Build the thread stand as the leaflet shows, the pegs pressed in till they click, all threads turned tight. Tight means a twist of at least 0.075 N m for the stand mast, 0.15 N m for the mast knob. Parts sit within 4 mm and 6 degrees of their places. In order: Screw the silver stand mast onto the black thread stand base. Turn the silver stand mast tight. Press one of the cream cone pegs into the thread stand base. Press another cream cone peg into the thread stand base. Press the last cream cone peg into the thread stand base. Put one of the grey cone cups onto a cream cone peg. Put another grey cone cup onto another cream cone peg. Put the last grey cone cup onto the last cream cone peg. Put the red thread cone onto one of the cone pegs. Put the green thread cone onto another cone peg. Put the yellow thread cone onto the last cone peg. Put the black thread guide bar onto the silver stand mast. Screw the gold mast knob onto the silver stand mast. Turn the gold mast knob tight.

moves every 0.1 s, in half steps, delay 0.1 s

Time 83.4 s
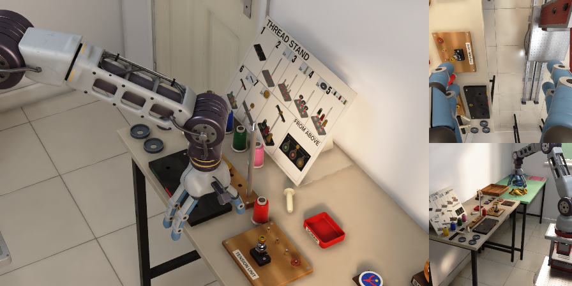C542 R499769498500600500412500452126t518426647i518574647m482574647r482426647e410677509

hold
B500500495
B500500481
B500500463
B500500448
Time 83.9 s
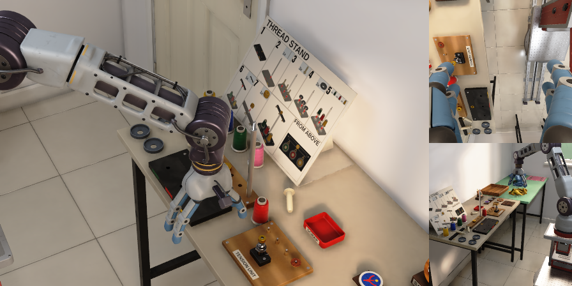C542 R501769494500600500411500455126t518426647i518574647m482574647r482426647e411677508

B500500439
B500500436
B500500439
B500500449
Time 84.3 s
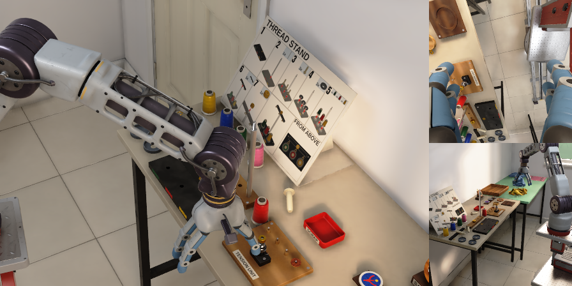C542 R506769472500600500404500472126t518426647i518574647m482574647r482426647e420677503

B500500464
B500500482
hold
hold
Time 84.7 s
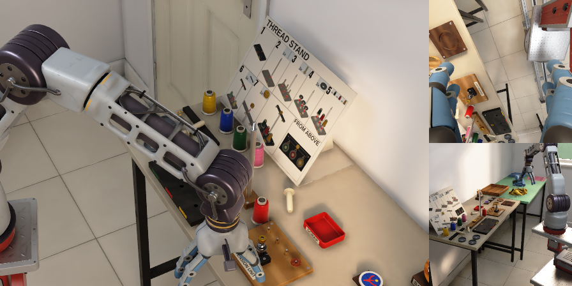C542 R507769461499600500402500481126t518426647i518574647m482574647r482426647e425677498

hold
hold
R500500513500480500500t500501500
R500498525500458500500t500504500i500496500m500496500r500504500
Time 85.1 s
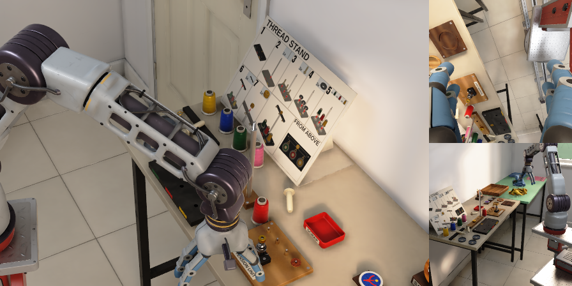C542 R507769462499600500403500475126t518426647i518574647m482574647r482426647e425677499

R500498542500432500500t500507500i500493500m500493500r500507500
R499498552500410500500t500509500i500490500m500490500r500510500
R501498559500398500500t500510500i500490500m500490500r500510500
R504496556500394500500t500509500i500489500m500489500r500511500
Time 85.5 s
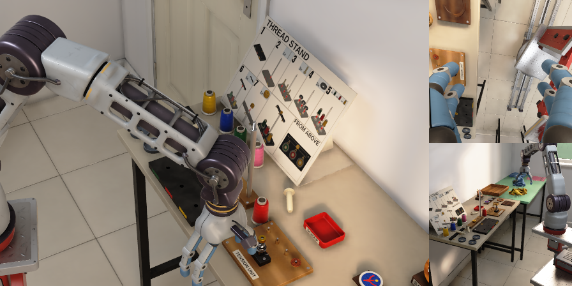C542 R507768473500600500436500423110t518437647i518563647m482563647r482437647e423674504

R508498556500392500500t500507500i500489500m500489500r500511500
R510498556500392500500t500505500i500489500m500489500r500511500
R513496555502392501500t500505500i500489500m500489500r500511500
R515496554502392501500t500506500i500489500m500489500r500511500
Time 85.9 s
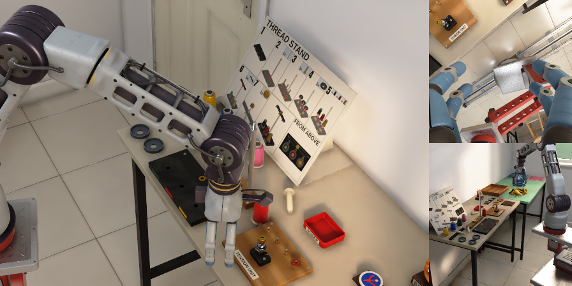C542 R508768484500600499501499400091t518444647i518551647m482551647r482449647e423673508

R519498555500392500500t500508500i500489500m500489500r500511500
R522498558501392498500t500508500i500489500m500489500r500511500
R526498560500392500500t500509500i500489500m500489500r500511500
R528496560500392500500t500509500i500488500m500488500r500512500
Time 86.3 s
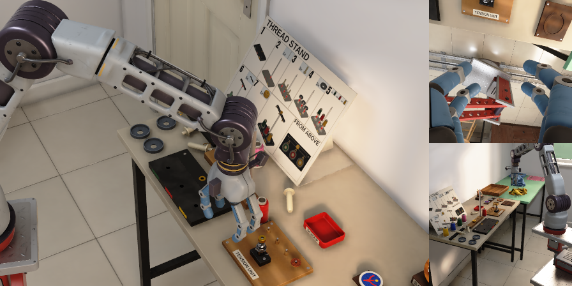C542 R513767497500600500580500439066t518455647i518537647m482537647r482463647e425674514

R528498565502392501500t500509500i500495500m500495500r500505500
R530496567502394501500t500509500i500495500m500495500r500505500
R530498572500392500500t500509500i500496500m500496500r500504500
R530498574501392498500t500505500
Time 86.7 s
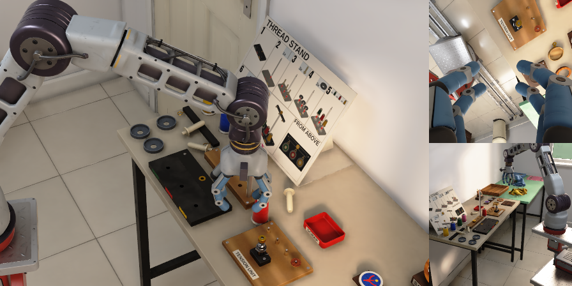C542 R520766512499600500599501516047t518466647i518529647m482529647r482471647e430676519

R528498577500392500500t500506500
R527496581500392500500t500505498i500494498m500494498r500506498
R526498585500392500500t500512497i500484495m500484495r500516495
R524498584501392498500t500501500i500501500m500501500r500499500
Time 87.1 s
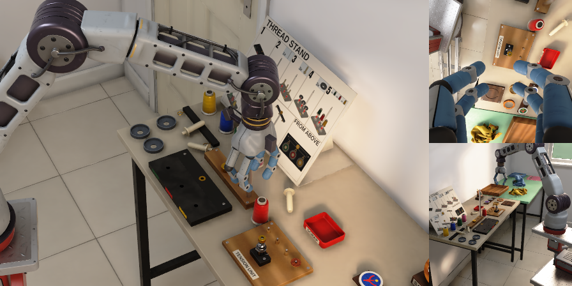C542 R526766529500600500557501582031t518475645i518522645m482522645r482478645e434679526

R519498587500392500500
R516498588500392500500
R514498587500392500500
R510498586500392500500
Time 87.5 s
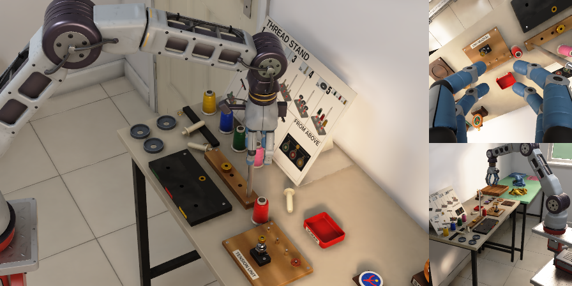C542 R529765548500600499480500598038t518473647i518527647m482527647r482473647e438683534

R506496587500392500500
R504498586502394501500
R503498584502394501500
R501498577501396498500
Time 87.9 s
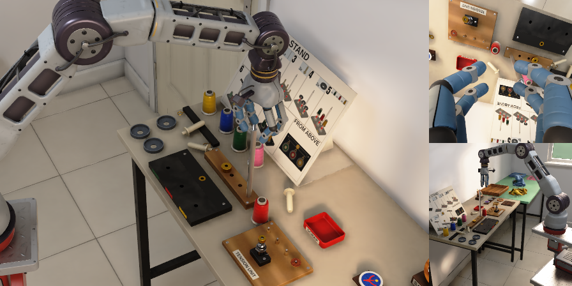C542 R530765565499600500421500562038t518473647i518527647m482527647r482473647e440686540

R499498565501410498500
R498498550500428500500
R500500532500452500500
R500500517500472500500
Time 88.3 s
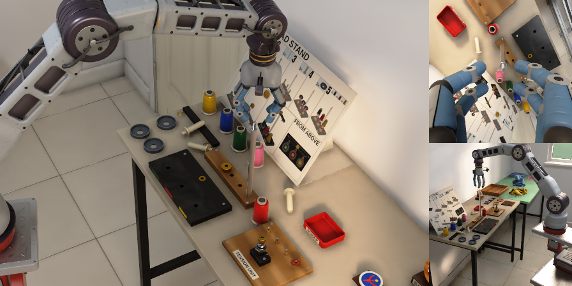C542 R530765578500600500400500502038t518473647i518527647m482527647r482473647e442689548

R500498506
hold
hold
hold
R496516505
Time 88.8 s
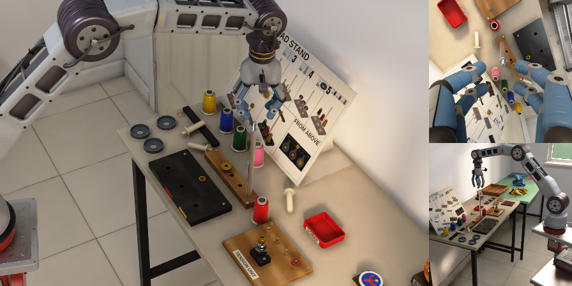C542 R530764579500600500400500497038t518473647i518527647m482527647r482473647e442689548

R493534508
R494548511
R495552507t500502500i500498500m500498500r500502500
R496550505t500505500i500495500m500495500r500505500
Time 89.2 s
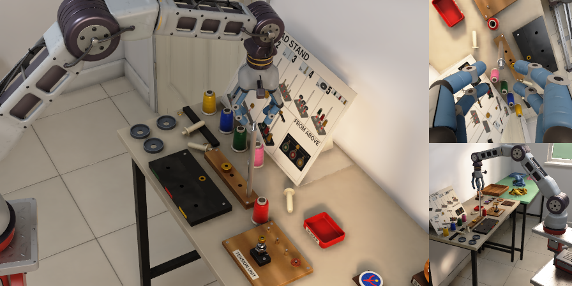C542 R529772581500600500400500497038t518473647i518527647m482527647r482473647e442690549

R497542501t500508500i500491500m500491500r500509500
R500530500t500510500i500489500m500489500r500511500
R500516500t500511500i500488500m500488500r500512500
R500506500t500504499i500494498m500494498r500506498
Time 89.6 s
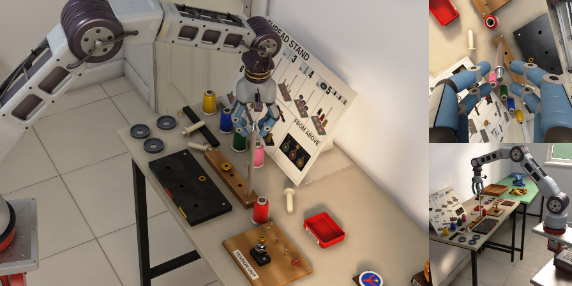C542 R529780581500600500400500497019t518482647i518518647m482518647r482482647e443691550

Rt500514494i500480491m500480491r500520491
Rt500501500i500499500m500498500r500502500
Rt500506498i500492497m500494498r500506498
Rt500518492i500475487m500481490r500519490
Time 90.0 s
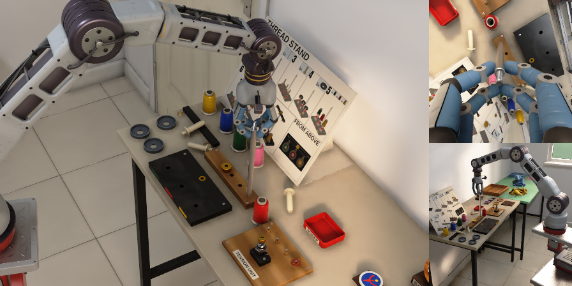C542 R529780581500600500400500497010t518486646i518513646m482508644r482492644e443691550

Rt500529483i500460473m500466476r500534476
Rt500530481i500459471m500466474r500534474
Rt500530481i500459471m500466475r500534475
R500498500
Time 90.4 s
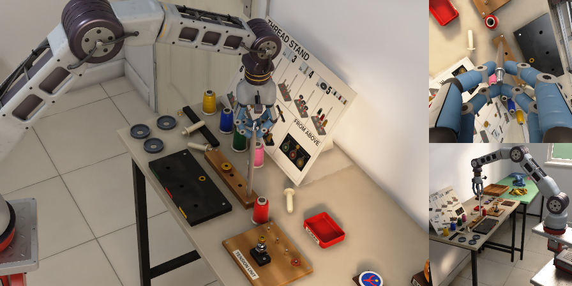C542 R529780581500600500400500497007t518489645i518511645m482505643r482495643e443691550

R500486500t500529482
R500472500
R497460501500498500500
R492458504
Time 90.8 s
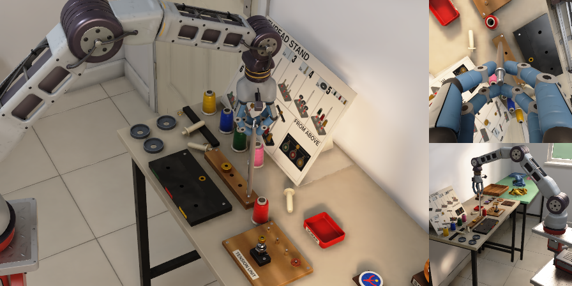C542 R529776581500600500400500497006t518489645i518511645m482505643r482495643e442690549

R485466507500496500500
R476482513500494500500
R464498517500492500500
R457504521500490500500
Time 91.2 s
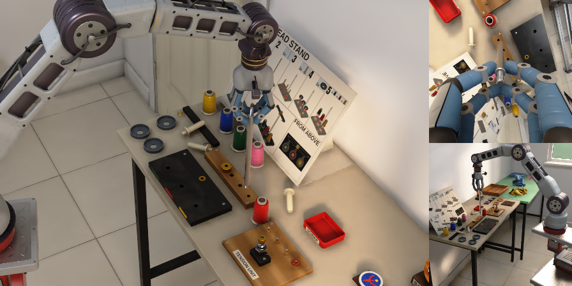C542 R524771583500600500400500493006t518489645i518511645m482505643r482495643e438686550

R448500527500486500500
R443496531500486500500
R441498528500486500500
R441504528500486500500
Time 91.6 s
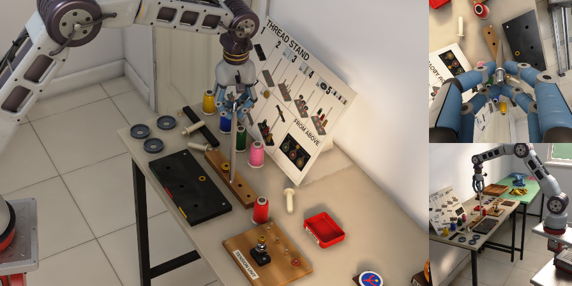C542 R513771589500600500401500484006t518489645i518511645m482505643r482495643e429680551

R447510526500486500500
R454512524500488500500
R464512519499492502500
R469510515499494502500
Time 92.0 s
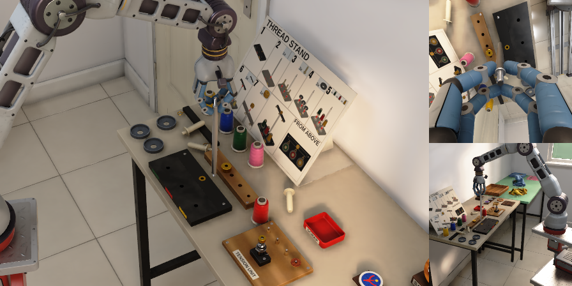C542 R502773594501600500403501474006t518489645i518511645m482505643r482495643e424677552

R478508509502494501500
R483506507
R490504505500498500500
R494504504
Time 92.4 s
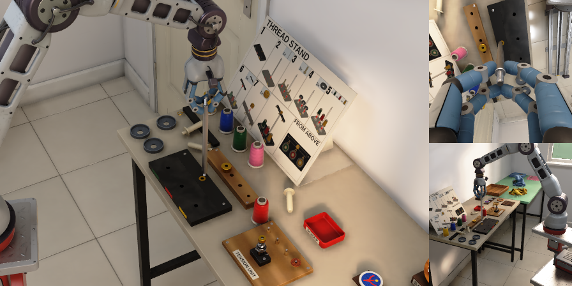C542 R498775596500600501404500471006t518489645i518511645m482505643r482495643e422676552

R497502503500498500500
R497502501
hold
hold
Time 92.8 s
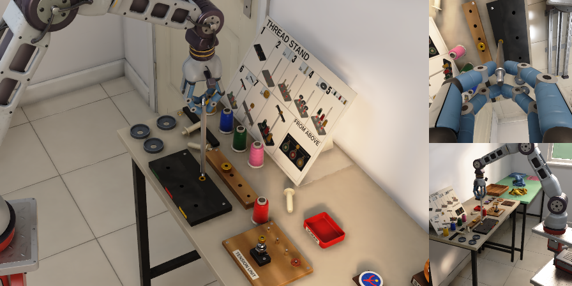C542 R497776597500600500405500470006t518489645i518511645m482505643r482495643e421676553

hold
R501500498
R499502497
R499504497
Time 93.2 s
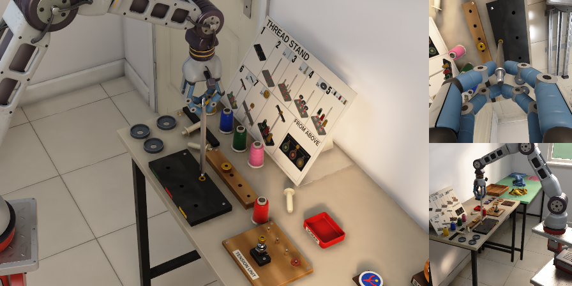C542 R497776597500600500405500470006t518489645i518511645m482505643r482495643e421676553

R500504500
R500506500
hold
R501504498
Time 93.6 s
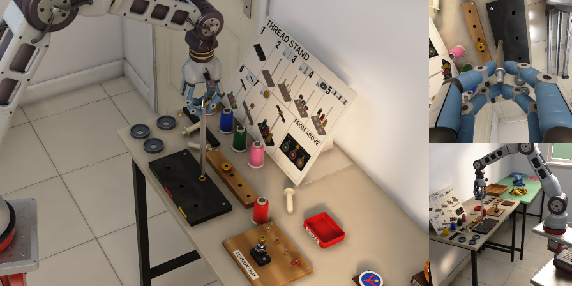C542 R497777596500600500405500470006t518489645i518511645m482505643r482495643e422676553

R501506498
R500508500
R500508500
R500510500
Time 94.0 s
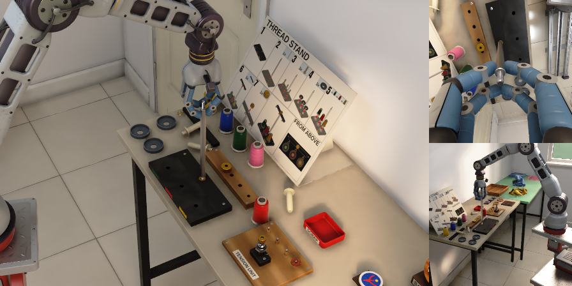C542 R497778596500600500405500470006t518489645i518511645m482505643r482495643e422676553

R498512499
R498512499
R498512499
hold
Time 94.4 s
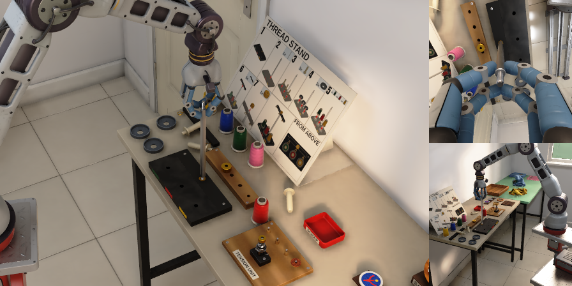C542 R497778596501600500405501470006t518489645i518511645m482505643r482495643e422676553

hold
R498506499
R498500499
R500496500
R500492500
R500490500
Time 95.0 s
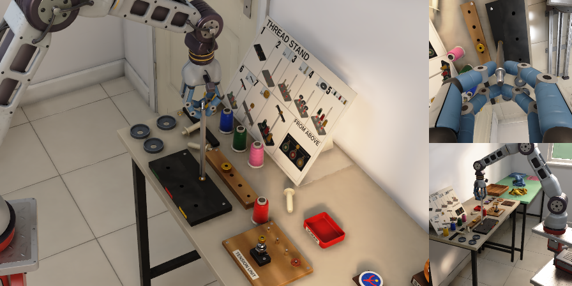C542 R497778596500600500405500470006t518489645i518511645m482505643r482495643e422676553

R500492500
R500494500
hold
hold
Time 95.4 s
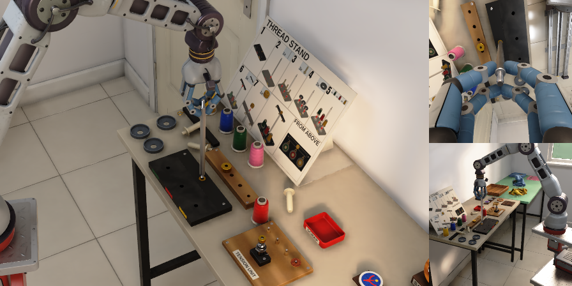C542 R497776596500600500405500470006t518489645i518511645m482505643r482495643e421676553

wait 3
R501500503
R501502503
R500504500
R500504500
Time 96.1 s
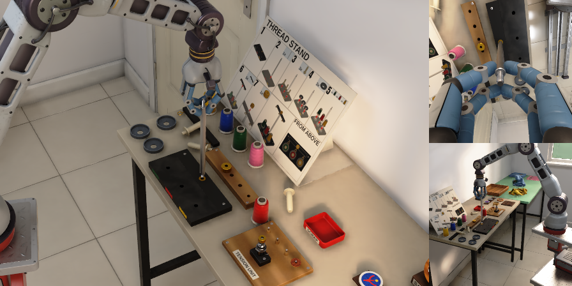C542 R497777597500600500405500470006t518489645i518511645m482505643r482495643e422676553

R500504500
R500506500
R500508500
R500508500
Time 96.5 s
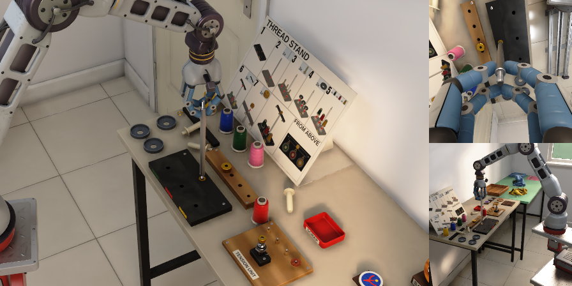C542 R497778597500600500405500470006t518489645i518511645m482505643r482495643e422676553

R500508500
R500510500
hold
R498502499
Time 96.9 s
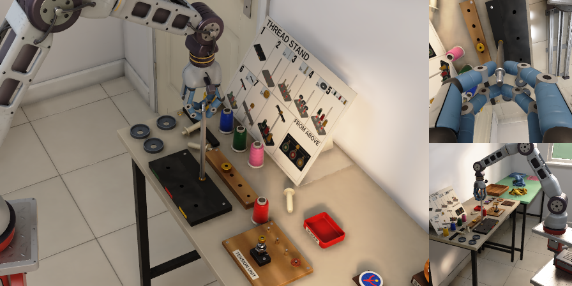C542 R497780597500600500405500470006t518489645i518511645m482505643r482495643e423677553

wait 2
R502502501500526500500t500528484i500460473m500468477r500532477
R508502501500554500500t500527484i500461474m500469478r500531478
R513502500499584502500t500526485i500462475m500469479r500531479
R516502497499608502500i500463476m500470480r500530480
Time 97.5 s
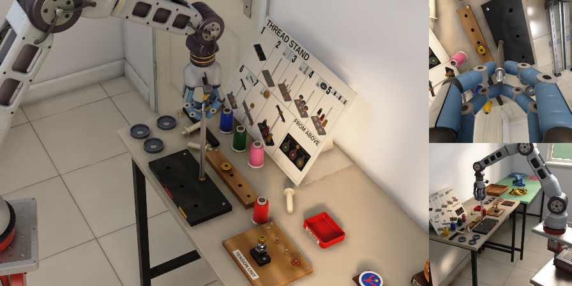C542 R498780597501600500401501488006t518489645i518511645m482505643r482495643e423677554

R517502493500618500500
R516500491502620501500t500525486i500463477
R513500487502622501500
R510500484500622500500m500471481r500529481
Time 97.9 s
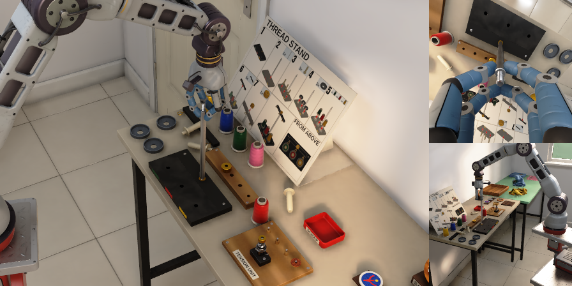C542 R501780595500600500433500574007t518489645i518512645m482505643r482495643e426679553

R506500483500620500500
R502500482500620500500
R498500480500620500500
R496500482500620500500
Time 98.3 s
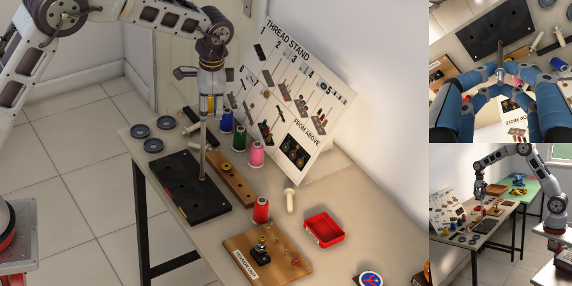C542 R502780592500600500517500599007t518489645i518512645m482505643r482495643e426678552

R491500484500620500500
R488500485500620500500
R485500488500620500500
R484500492500620500500
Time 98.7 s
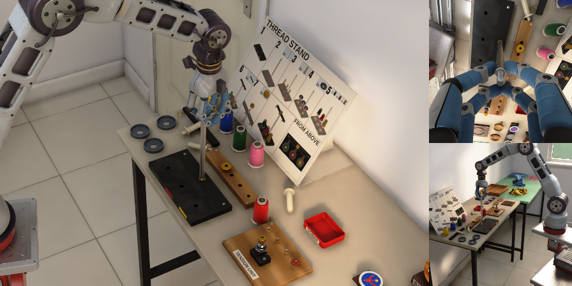C542 R500780589500600500587500549007t518489645i518512645m482505643r482495643e424676550

R482500496500620500500
R481500500502620501500
R484500505502622501500
R484498509500622500500
